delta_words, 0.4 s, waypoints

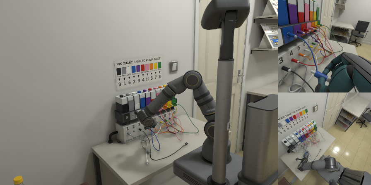R 33 551 1160, -31 80 51, 85 -1 52, 2, tips 15 28 90, 15 47 92, 6 38 53. Base. Camera 696, -1 26 96, 100 5 0

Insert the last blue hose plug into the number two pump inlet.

R left 58 down 71 away 63 tipnear 2 ccw 4 tipright 1 close 2t503521486i505480484m500500500
